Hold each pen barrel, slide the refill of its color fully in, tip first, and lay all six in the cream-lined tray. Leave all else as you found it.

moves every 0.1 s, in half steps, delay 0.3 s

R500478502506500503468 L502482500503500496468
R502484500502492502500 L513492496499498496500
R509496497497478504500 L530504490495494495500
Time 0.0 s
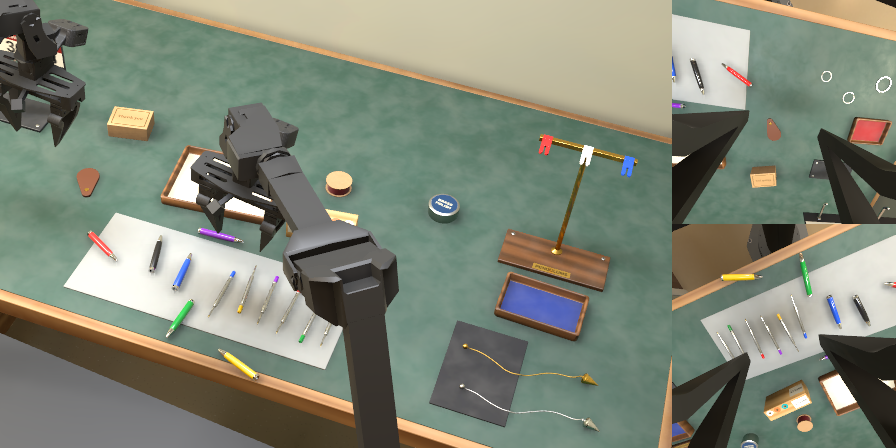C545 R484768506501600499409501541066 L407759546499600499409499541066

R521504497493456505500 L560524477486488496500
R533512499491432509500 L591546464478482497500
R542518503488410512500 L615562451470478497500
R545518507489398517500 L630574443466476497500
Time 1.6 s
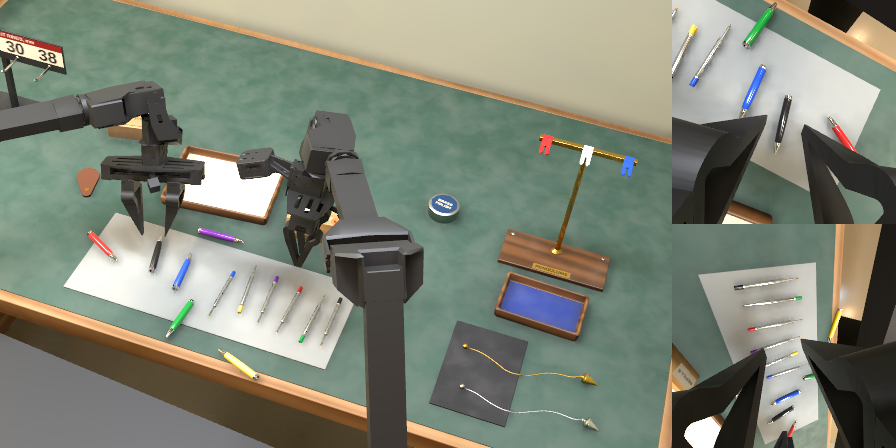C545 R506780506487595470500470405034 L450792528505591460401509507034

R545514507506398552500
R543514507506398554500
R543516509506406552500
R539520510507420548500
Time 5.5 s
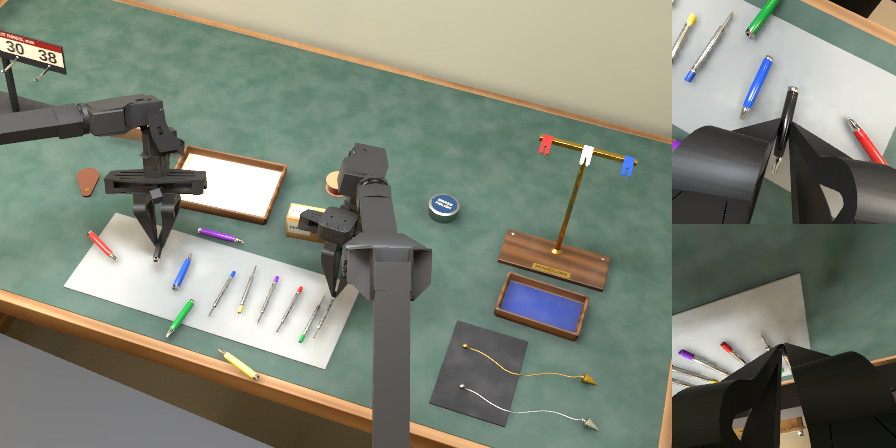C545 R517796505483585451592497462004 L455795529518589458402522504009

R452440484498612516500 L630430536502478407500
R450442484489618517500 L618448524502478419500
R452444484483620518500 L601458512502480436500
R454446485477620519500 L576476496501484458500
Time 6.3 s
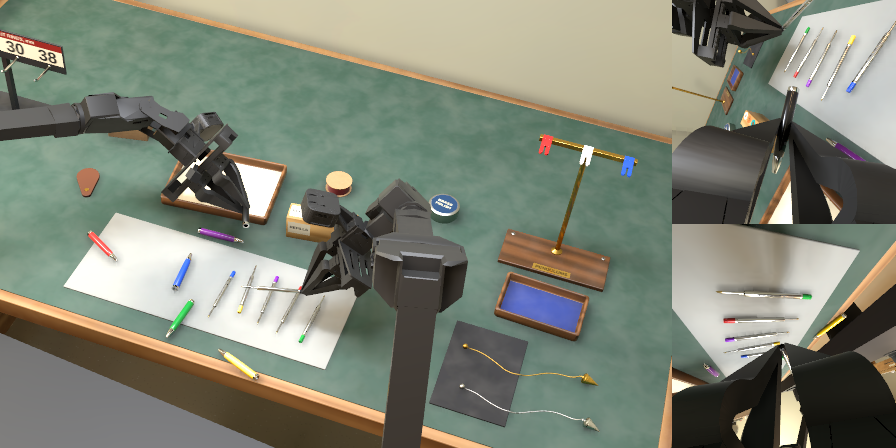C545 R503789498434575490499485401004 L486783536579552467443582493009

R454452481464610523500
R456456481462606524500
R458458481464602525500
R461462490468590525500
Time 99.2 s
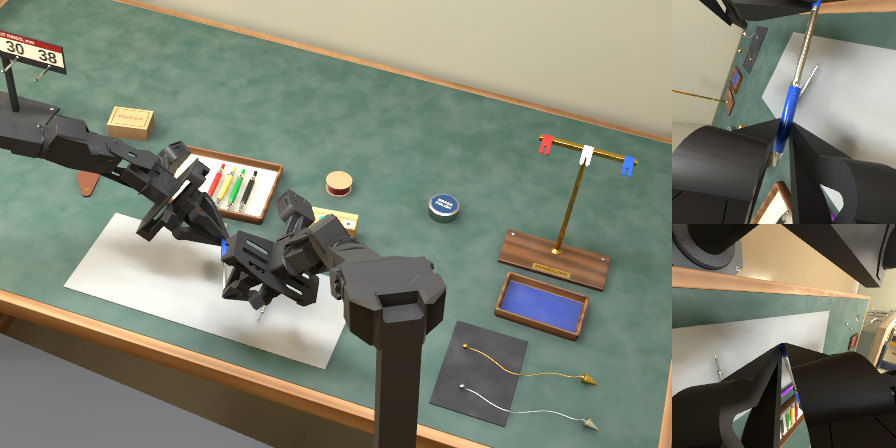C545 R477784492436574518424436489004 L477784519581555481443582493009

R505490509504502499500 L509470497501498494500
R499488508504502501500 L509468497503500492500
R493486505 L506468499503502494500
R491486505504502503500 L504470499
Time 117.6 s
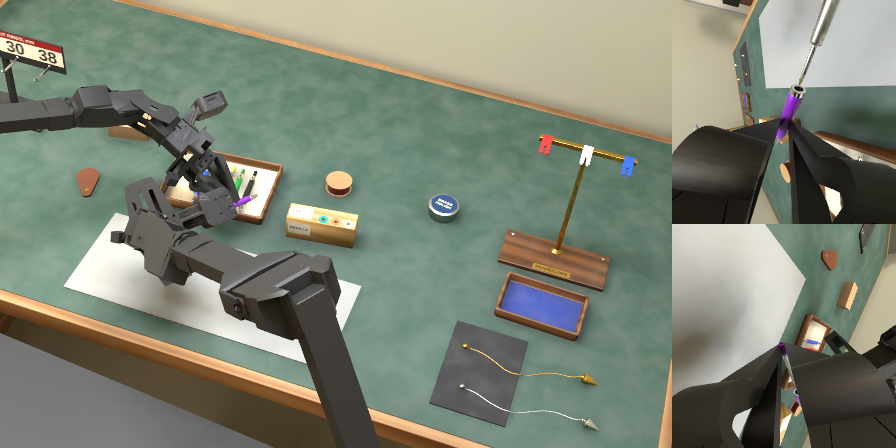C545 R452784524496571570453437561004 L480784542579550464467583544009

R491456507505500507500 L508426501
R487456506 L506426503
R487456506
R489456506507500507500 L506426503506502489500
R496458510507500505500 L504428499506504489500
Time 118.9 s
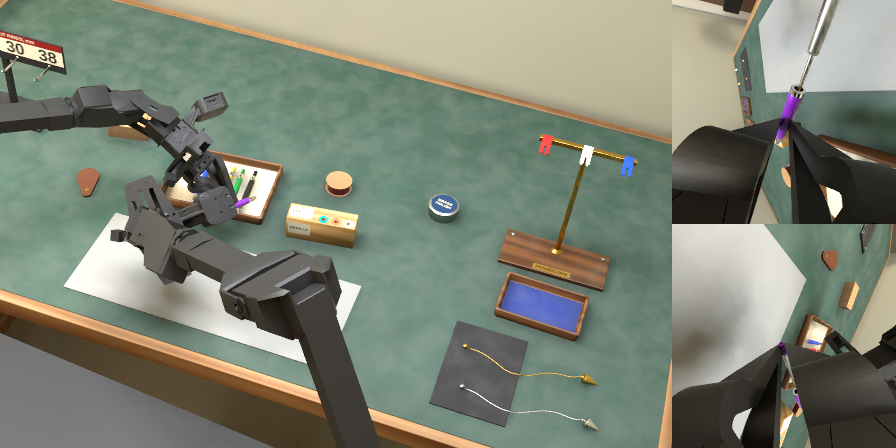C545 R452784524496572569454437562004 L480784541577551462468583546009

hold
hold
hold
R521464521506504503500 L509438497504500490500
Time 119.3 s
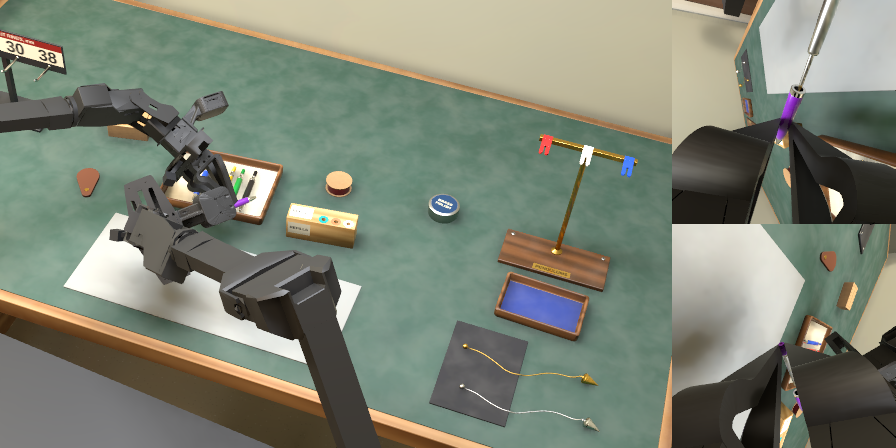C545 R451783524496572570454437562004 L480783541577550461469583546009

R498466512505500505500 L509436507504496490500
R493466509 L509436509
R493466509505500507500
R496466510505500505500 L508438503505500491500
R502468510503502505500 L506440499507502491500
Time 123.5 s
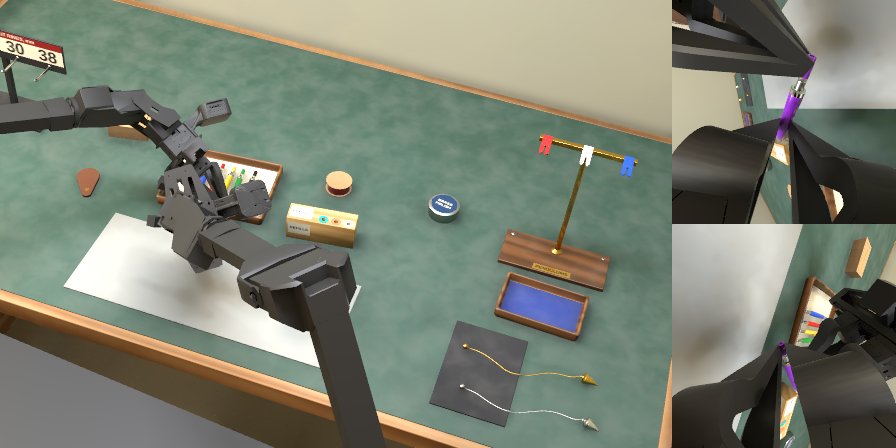C545 R465784530503574568460439568004 L478784536572552455473582550009

R517464511506504501513 L505440493505504491500
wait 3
R501464506506500503500
hold
R500460502
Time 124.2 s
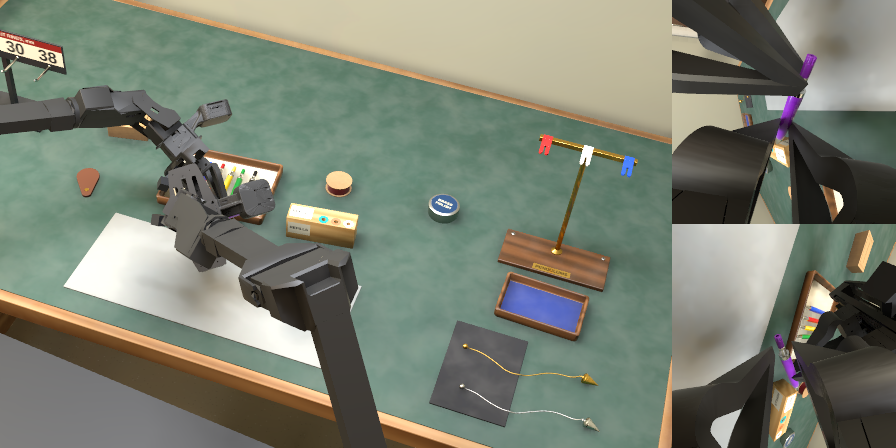C545 R467784531505574568460439569017 L478784535572552454473582551009

R495448493505500505500
R499434482507500505500 L506432501
R508414465 L507420505508498489500
R532396452 L504412515511492494500
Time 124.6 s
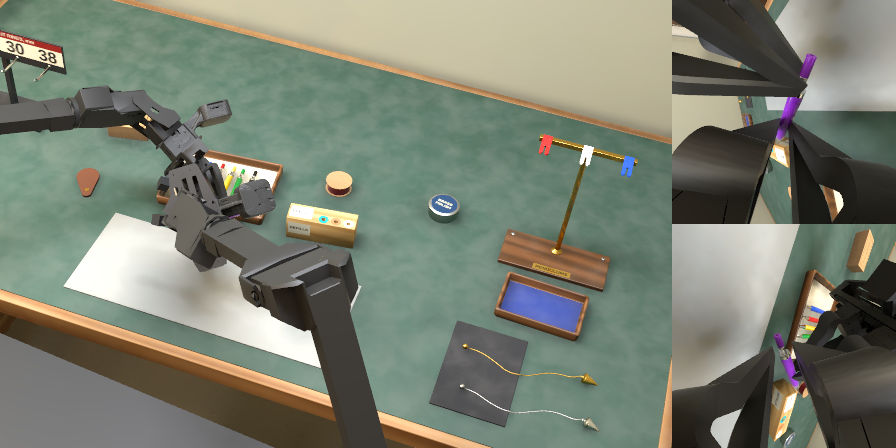C545 R467784531505574567461439569017 L478784535572552454473582551009

R566392441510498504500 L500408528516484499500
R589396433510498504540 L491412543521474505500
R604402429510498504540 L485426558528464513500
R595412434509500505536 L481438568534458517500
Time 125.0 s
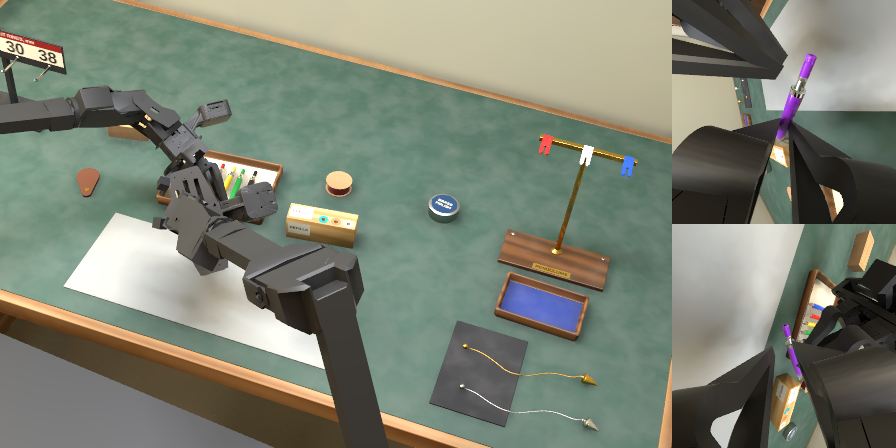C545 R470780525505574567460440570017 L477784536571554456470581551009

R577424445 L478442574535454522500
R552438464 L476456575535454524500
R529450480 L472480577534454530500
L470490578534456532500
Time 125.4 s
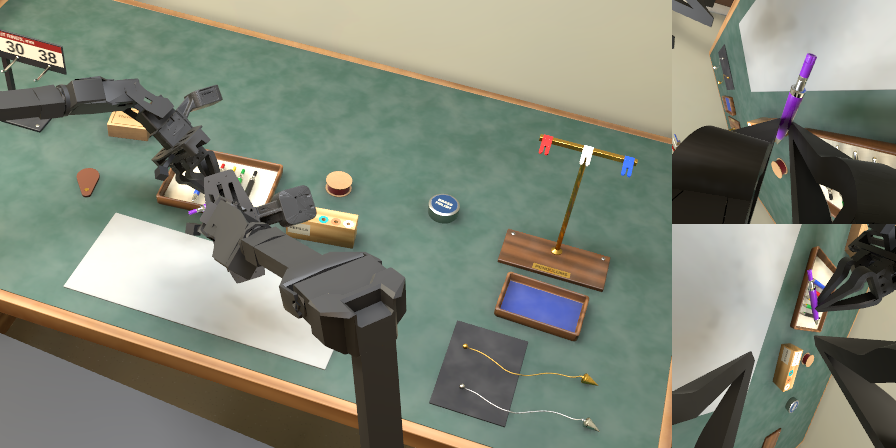C545 R485772514505574567460440569066 L474784545569568476450569552009

R507462497 L471482581533456534500
L473476583531458533500
L471488581529456535500
L471498572527460533500
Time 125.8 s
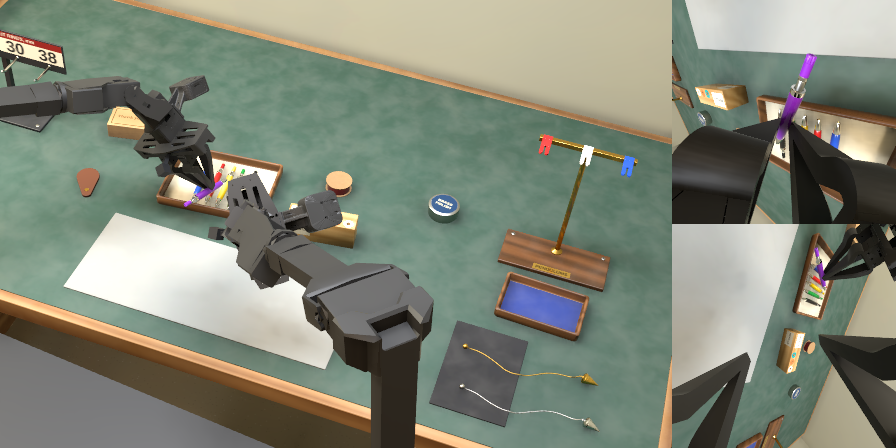C545 R490769510505574567461439569066 L468788556556583504424549544009

L477504559524466528500
L485510542519476519500
L492514525512486512500
L500508512
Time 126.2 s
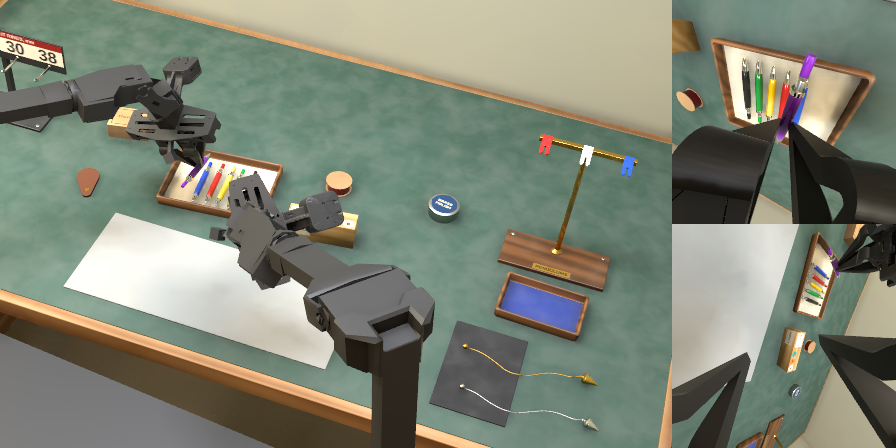C545 R490769510505574567461439569066 L462789568535590527408527529009

L503498505
hold
hold
L512458504505500491500
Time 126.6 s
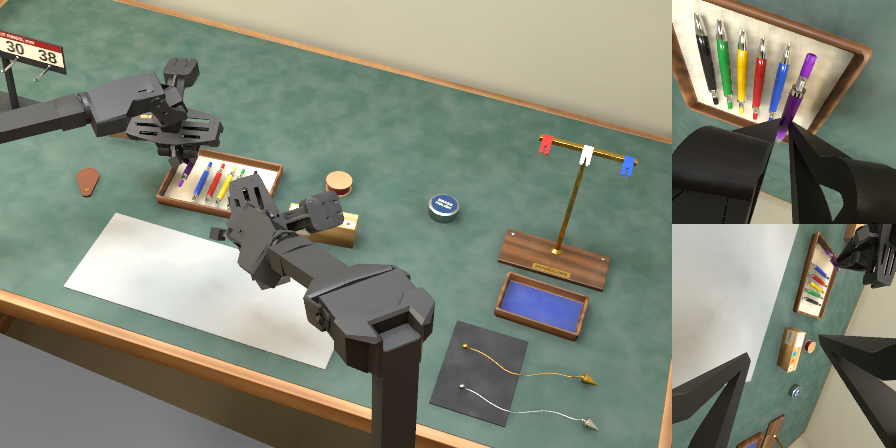C545 R490769510505574567461439569066 L460794572524591534404517522009

L514440504510500487500
L516446504512500486500
L516454502514500486500
L512480502514502490500
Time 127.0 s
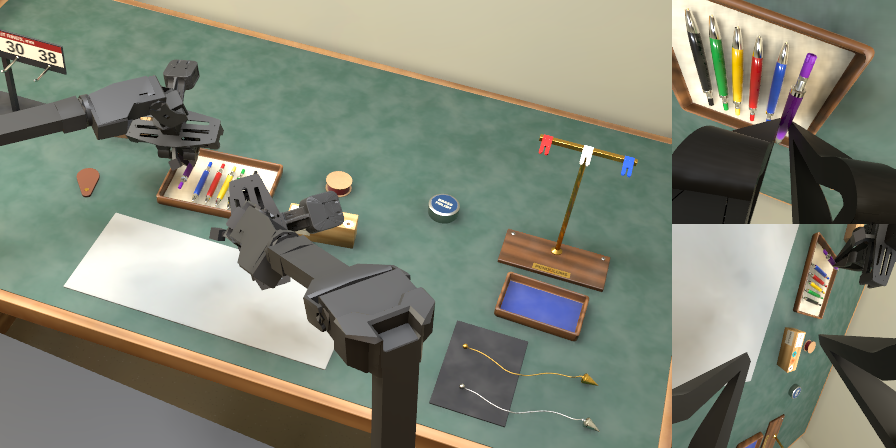C545 R490769510505574567461439569066 L460795573524591535404517522009

L508510499509502495500
L508506501
L508496501
L508486501503500494500
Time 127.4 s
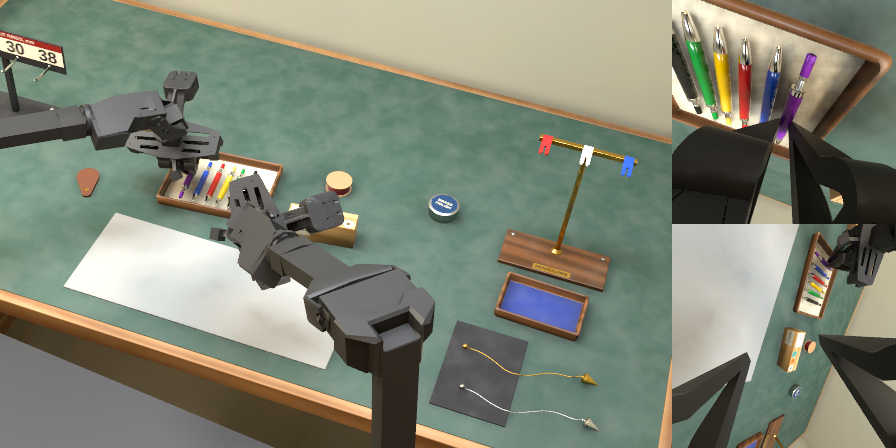C545 R490769510505574567461440569066 L460800573524589538404516523009

L510476502503500494510
L508474501503500494508
hold
hold
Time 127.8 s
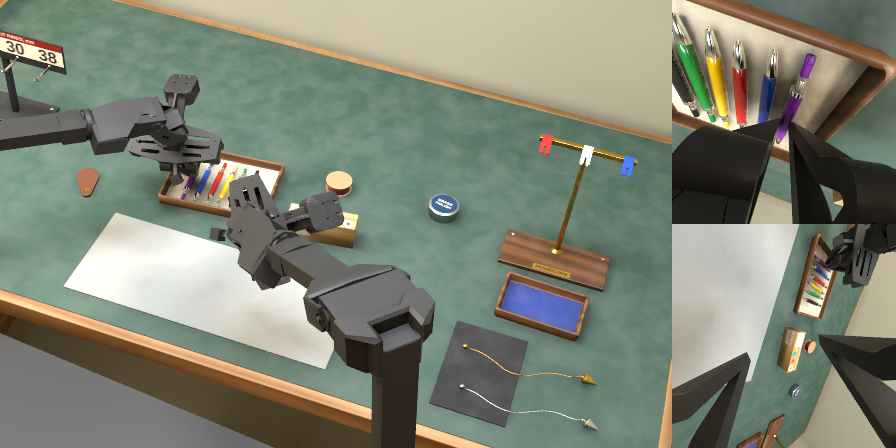C545 R490769510505574567461440569066 L460800573526588540404517523018

L508466501
L507442505503500492500
L507412505504500488500
L498390498
L488366488506500489500
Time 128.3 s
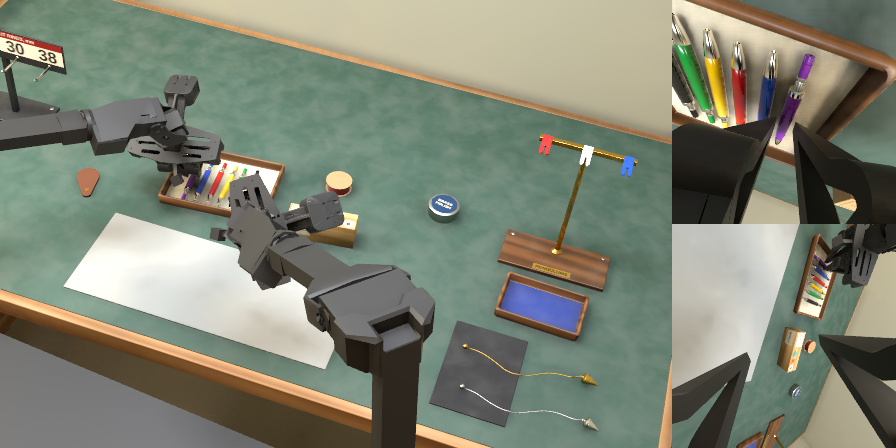C545 R490769510505574567461440569066 L460801573526588540404517523017

L466346468
L446340447508500489540
L423338425506502487540
L406342413506502489540
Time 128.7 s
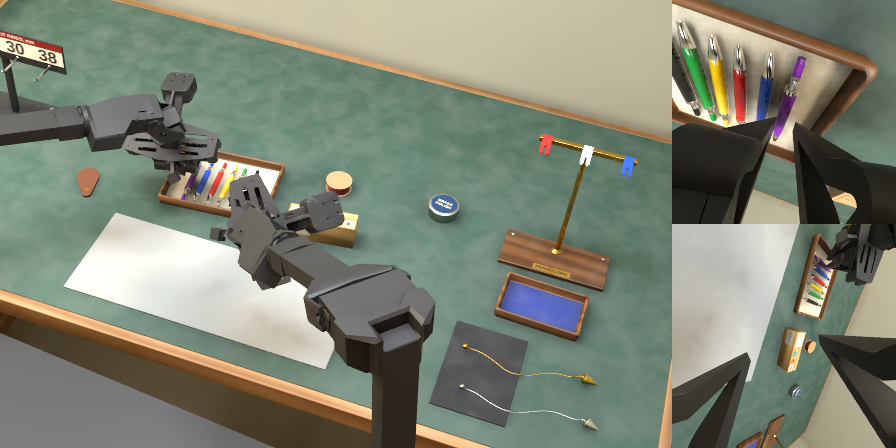C545 R490769510505574567461440569066 L458796571525589539404517523017

L401354410506502489515
L406370413
L423390425
L440408442504500490500
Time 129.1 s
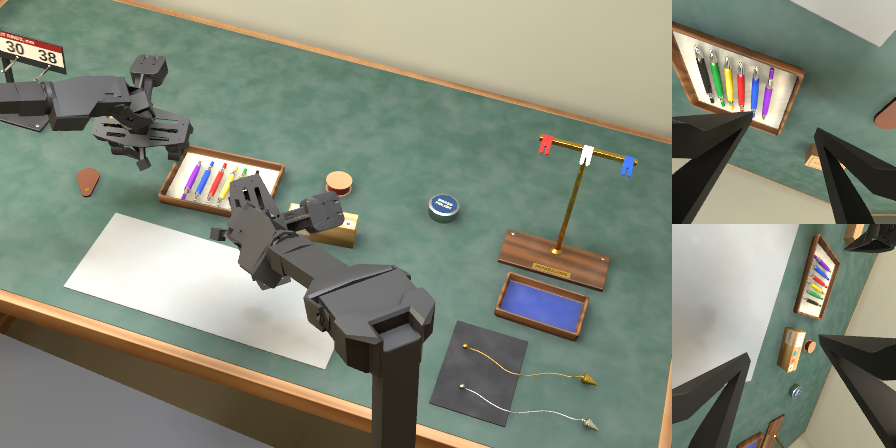C545 R490769510505574567461440569066 L445781560525589539404517522065

L463426462
hold
hold
hold
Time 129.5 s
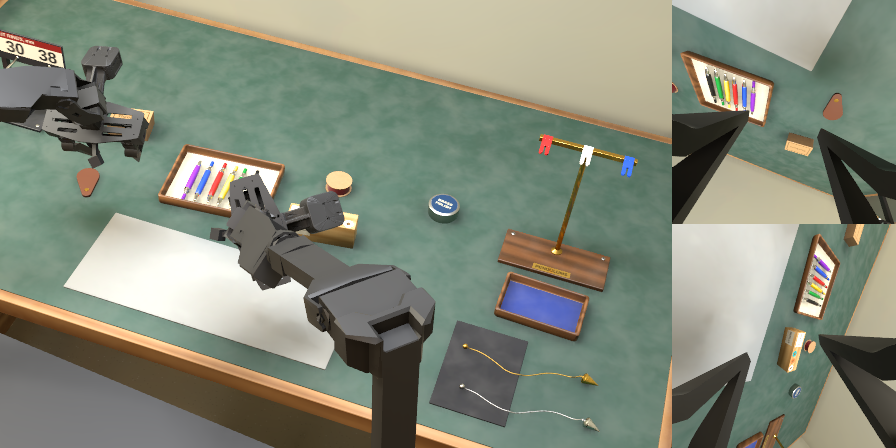C545 R490769510505574567461440569066 L433770549525588540404517523066

hold
hold
hold
hold
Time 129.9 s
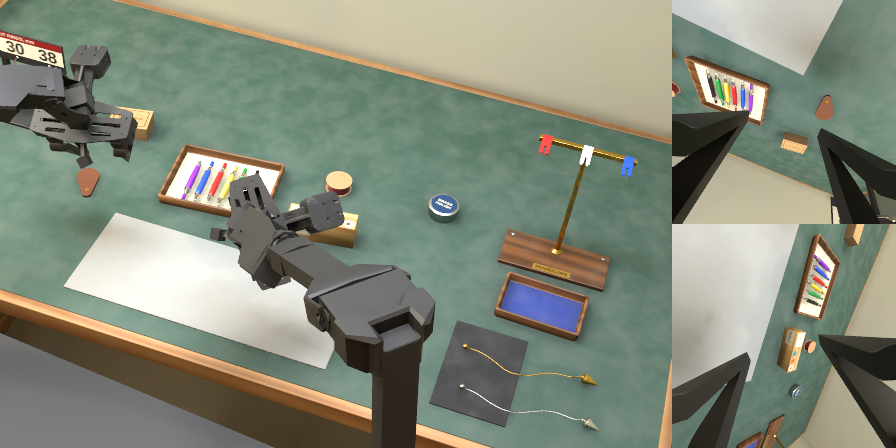C545 R490769510505574567461440569066 L432769548525588539404517522066

hold
hold
hold
hold
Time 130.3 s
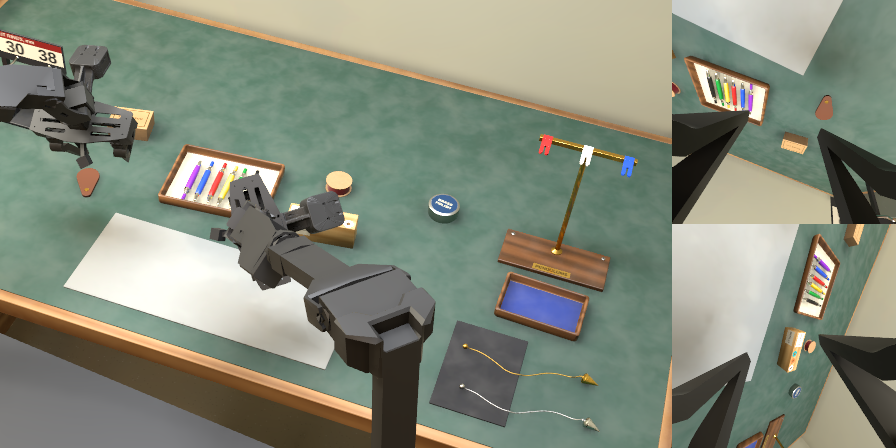C545 R490769510505574567461440569066 L432769548525588539404517522066

hold
hold
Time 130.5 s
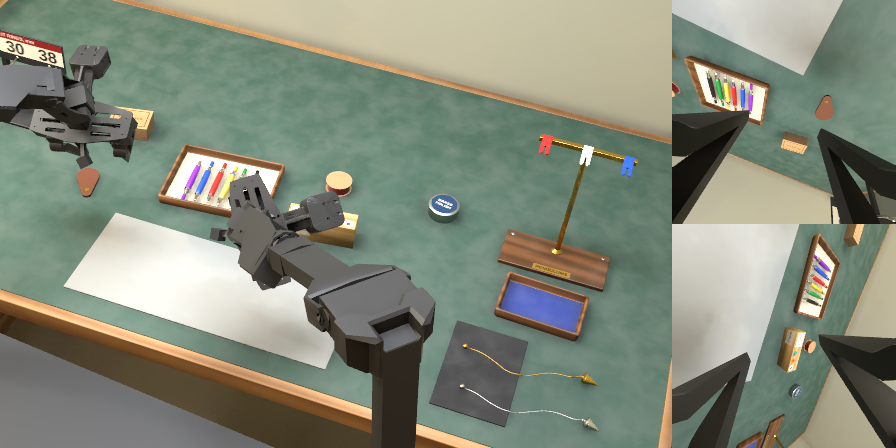C545 R490769510505574567461440569066 L432769548525588539404517522066

hold
hold
hold
hold
hold
hold
hold
hold
hold
hold
hold
hold
hold
hold
hold
hold
hold
hold
hold
hold
hold
hold
hold
hold
hold
hold
hold
hold
hold
hold
hold
hold
hold
hold
hold
hold
hold
hold
hold
hold
hold
hold
hold
hold
hold
hold
hold
hold
R497464504
hold
hold
hold
hold
L502456500
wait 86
done
